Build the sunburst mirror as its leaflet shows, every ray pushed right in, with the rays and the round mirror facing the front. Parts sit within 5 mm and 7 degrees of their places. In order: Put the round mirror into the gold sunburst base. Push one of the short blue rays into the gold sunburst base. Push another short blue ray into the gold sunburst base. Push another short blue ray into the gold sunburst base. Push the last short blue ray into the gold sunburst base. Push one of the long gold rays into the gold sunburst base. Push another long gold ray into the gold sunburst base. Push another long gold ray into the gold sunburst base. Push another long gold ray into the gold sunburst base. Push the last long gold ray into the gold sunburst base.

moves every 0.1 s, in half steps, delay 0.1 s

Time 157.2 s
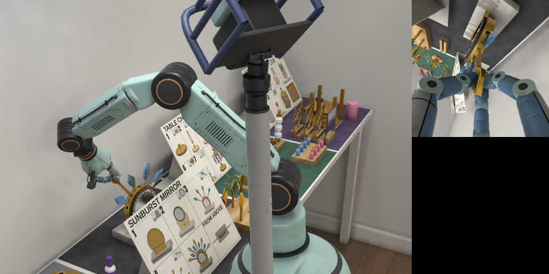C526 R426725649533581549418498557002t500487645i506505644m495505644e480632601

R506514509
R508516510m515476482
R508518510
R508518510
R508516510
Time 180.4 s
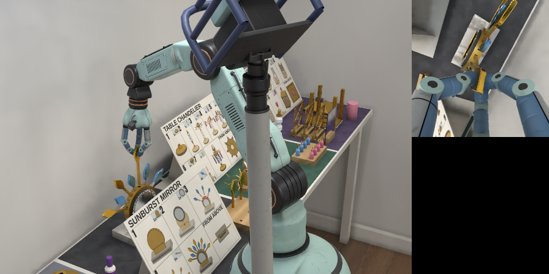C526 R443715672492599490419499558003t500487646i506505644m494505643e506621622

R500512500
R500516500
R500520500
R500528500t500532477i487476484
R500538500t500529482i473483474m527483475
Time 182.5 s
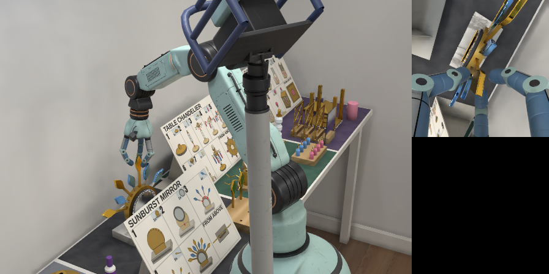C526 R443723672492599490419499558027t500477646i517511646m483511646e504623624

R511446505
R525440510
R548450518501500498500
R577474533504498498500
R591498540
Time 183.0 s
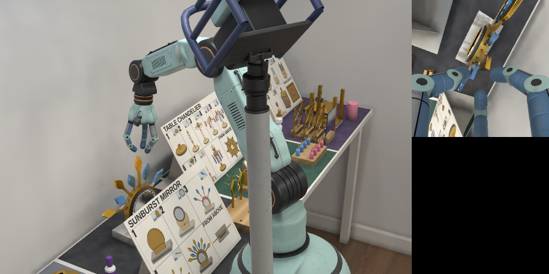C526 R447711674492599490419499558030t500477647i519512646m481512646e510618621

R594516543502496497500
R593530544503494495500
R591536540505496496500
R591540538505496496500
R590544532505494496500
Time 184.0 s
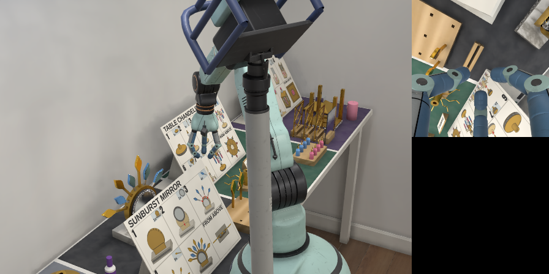C526 R500728693497600497414499551030t500477647i520512646m481512646e526616628

R588558502503496495500
R576560499
R550556498502498497500
R527542496
R511518498
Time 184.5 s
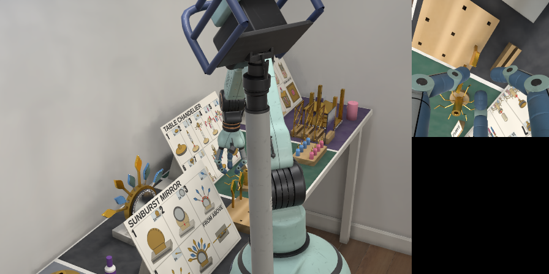C526 R521744694500600499412500548030t500477647i520512646m481512646e531619635

hold
R500500500
hold
R497508501
R498524499502502501500
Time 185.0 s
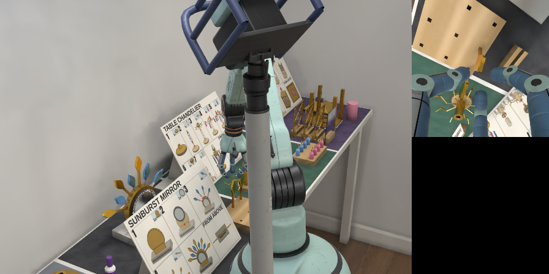C526 R522746694500600500412500548030t500477647i520512646m481512646e531620636

R498536499
R500536500
R500534500
R500532500
R498526499
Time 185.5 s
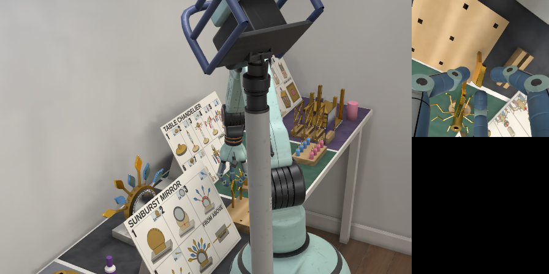C526 R522756694500600500413500549030t500477647i520512646m481512646e530623641

hold
R500502500
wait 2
Rt500505500i497498500m503497500
hold
Rt500505500i497498500m503498500
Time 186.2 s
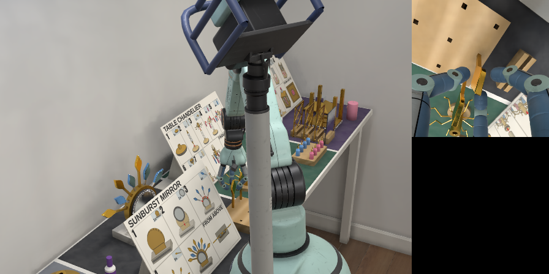C526 R522758694500600501413500549029t500478647i519512646m481511646e530625643

Rt500505500i497498500m504498500
Rt500505500i497498500m504498500
Rt500505500i497498500m504498500
Rt500505500i496498500m504498500
Rt500501500i496498500m504498500
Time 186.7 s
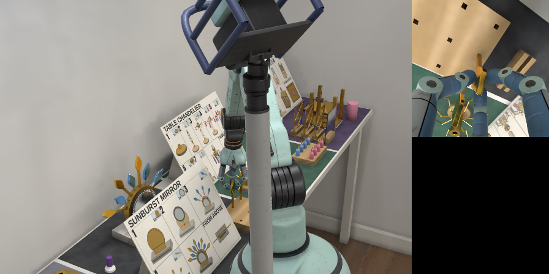C526 R522758694500600501413500549016t500486647i515509646m486508646e530625643

Ri496497500m499500500
Ri496496500
Rt500500499i495496499
Rt500503499i498498499m502498499
Rt500514493i486491490m516490491
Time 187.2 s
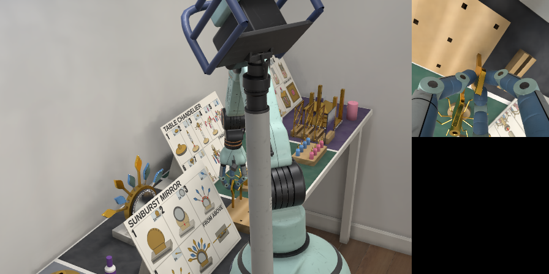C526 R522758694500600501413500549013t500486647i511507647m487508647e530625643

Rt500525486i475485479m528483480
Rt500530479i468480469m532480471
Ri473480473m526481475
R500488500t500529480m525481476
R500470500i474479474
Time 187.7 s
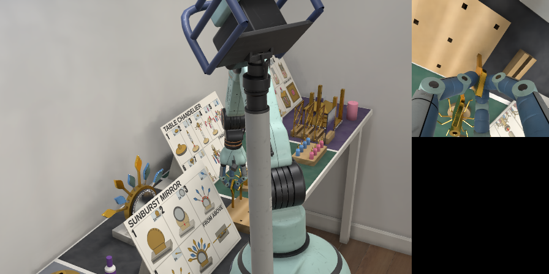C526 R522758694500600500413500549003t500489646i505506644m494506644e530625643

R500456500t500528481m525480476
R497450501
R483444503496500502500
R462436506492500504500i475478474m524480476
R446430509488502507500
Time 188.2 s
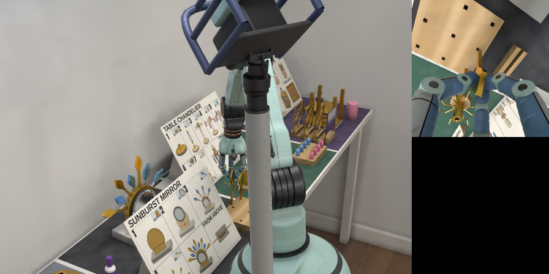C526 R520746694499600500413499549003t500489646i505506644m494506644e531620636

R434428511483504510500
R427430511481504514500t500529480i475477475m524479477
R424434511478504514500
R426436510477504516500
R421436509476504517500
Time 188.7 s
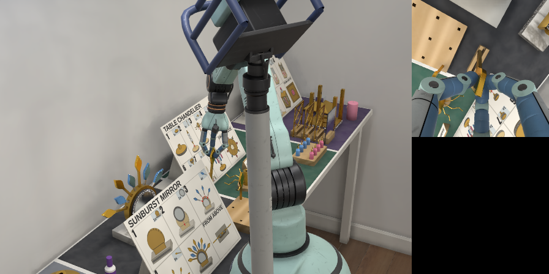C526 R502727696490598485414499552003t500488646i505506644m494506644e528619634

R421440506474504516500i476477475m523479478
R418442507474504516500
R413456511475504515500
R408476517475504515500
R412510515478504514500t500529479i477476475m522479478
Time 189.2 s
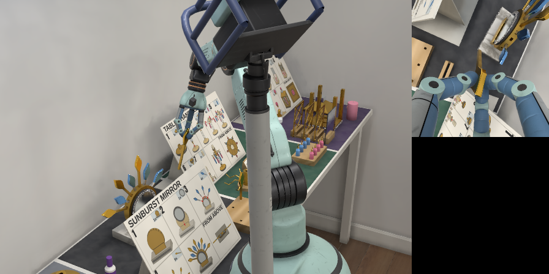C526 R480711697476591465417499555002t500488646i505506644m494506644e522626642

R422548507481504514500
R440564495486504510500
R460560485491502506500
R479542485495502504500i478476476m521479479
R491520492
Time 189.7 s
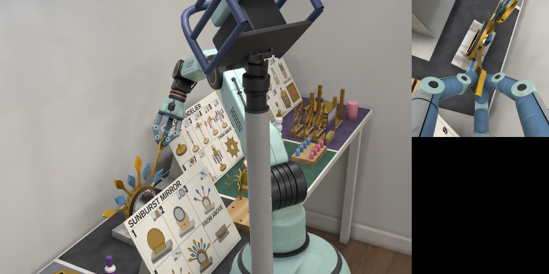C526 R461720698467582452418501557002t500488646i505505644m494506644e514640652

R498506499
hold
Rt500530479i479476477m520479480
R501504498502500501500
R501510496
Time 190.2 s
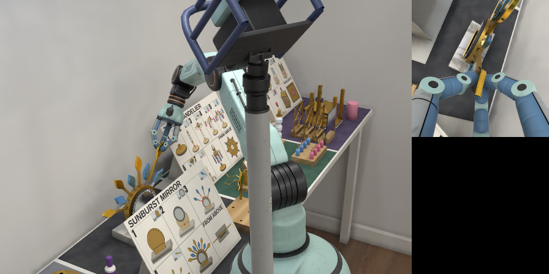C526 R460723697466581452418500558002t500488646i505505644m494505644e514641652

R502514494502502501500
R499512494t500530478i480475477m519479481
R497510493
R493512493
R493516493
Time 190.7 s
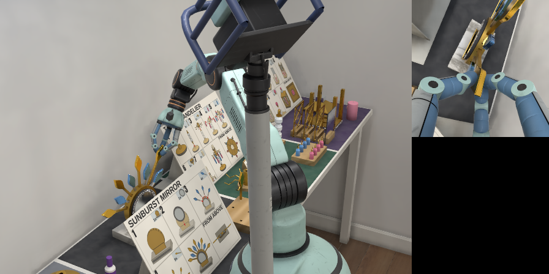C526 R460726695465581453419499558002t500488646i505505644m494505644e514640652

R492518490m518479482
R493518488
R493520488i481474478m517479482
R494514491
R496506495
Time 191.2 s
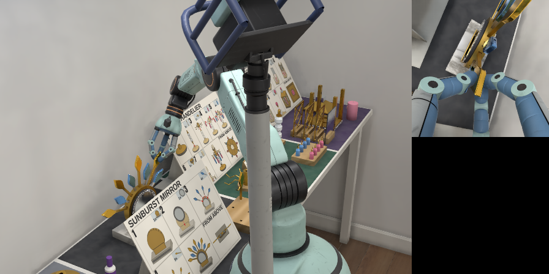C526 R458731692465581453419499558002t500488646i505505644m494505644e512641651

hold
R500500500t501531477i482474478m516479483
hold
Rt500517490i489486490m510491493
Rt500500501i499500500m501500500
Rt500498500i502501500m498501500
Rt500496500i503502500m497502500
Rt500491499i511505500m491504500
Rt500490499i513505501m490504501
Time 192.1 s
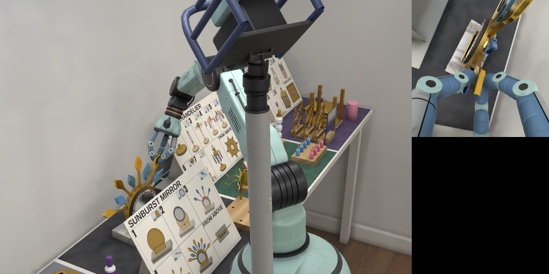C526 R458731692465581453419499558008t500484647i507507645m492507644e512641651

Rt500495500m491504502
Ri506502502
R505490506i502501501m497501501
R512472518
R524456526501500498500
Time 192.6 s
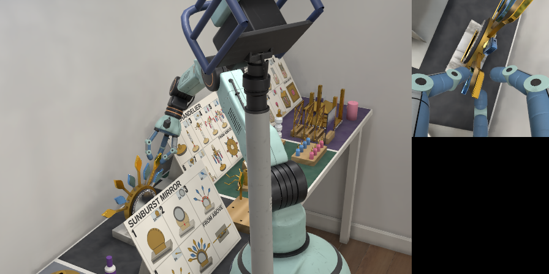C526 R458731692465581453419499558029t500476646i519511646m482511646e512641651

R534450528504498498500
R554458524509498494500
R577474519520498489500
R588494509526498484500
R587506504530496481500
